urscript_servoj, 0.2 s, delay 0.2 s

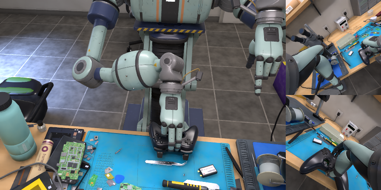R joints 56 11 -64 104 16 -99 64, 553 39 791, 11 0 -99, 99 3 11, 57, tips 16 9 125, 24 81 125, 6 81 125, -10 43 56. L joints 63 45 -29 129 59 -116 53, 475 235 975, 0 0 -100, -100 0 0, 72, tips 15 12 123, 16 -105 124, 6 -44 74, -10 -40 66. Torso joints 254. Camera 1050 12 1388, -75 -10 -65, -12 99 -1
servoj([0.9856, 0.1848, -1.1118, 1.8169, 0.2871, -1.7203, 1.1246]) # right
rq_move(103) # right
set_thumb([0.016, 0.009, 0.125]) # right
set_index([0.024, 0.081, 0.125]) # right
set_middle([0.006, 0.081, 0.125]) # right
set_ring([-0.010, 0.043, 0.056]) # right
servoj([1.1041, 0.7922, -0.5102, 2.2444, 1.0347, -2.0333, 0.9164]) # left
rq_move(64) # left
set_thumb([0.015, 0.012, 0.123]) # left
set_index([0.016, -0.105, 0.124]) # left
set_middle([0.006, -0.044, 0.074]) # left
set_ring([-0.010, -0.040, 0.066]) # left
set_torso([0.254])

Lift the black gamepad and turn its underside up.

servoj([0.9806, 0.1904, -1.1200, 1.8111, 0.2871, -1.7006, 1.1113]) # right
rq_move(143) # right
set_thumb([0.018, 0.051, 0.115]) # right
set_index([0.022, 0.059, 0.121]) # right
set_middle([0.006, 0.059, 0.119]) # right
servoj([1.1040, 0.7917, -0.5115, 2.2411, 1.0333, -2.0317, 0.9142]) # left
rq_move(65) # left
set_index([0.016, -0.106, 0.124]) # left
set_middle([0.006, -0.043, 0.075]) # left
set_ring([-0.010, -0.041, 0.066]) # left
